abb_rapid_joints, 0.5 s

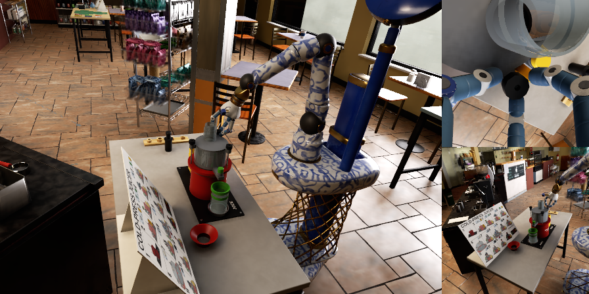R joints -12 1 -25 126 -4 29 69, 469 -107 272, 39 -13 -91, 15 -97 20, 30, tips 0 -24 144, 20 13 145, -18 12 146. Torso joints 490. Base. Camera 924 1011 878, -34 -80 -50, -94 34 9
MoveAbsJ [-11.6,0.6,-25.1,126.4,-4.0,29.0,68.8], vmax, fine, tool0;
g_MoveTo 29.9;
Set_thumb [0.0,-23.6,144.3];
Set_index [19.9,12.9,145.2];
Set_middle [-18.0,11.9,146.1];
Set_torso [489.9];
Set_base [0.0,0.0,0.0];

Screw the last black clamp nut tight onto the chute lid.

MoveAbsJ [-8.7,6.6,-25.4,116.5,5.7,43.7,52.2], vmax, fine, tool0;
g_MoveTo 31.2;
Set_thumb [0.0,-26.5,145.2];
Set_index [19.9,12.5,144.7];
Set_middle [-17.7,11.3,145.9];
Set_base [-0.2,0.0,0.0];
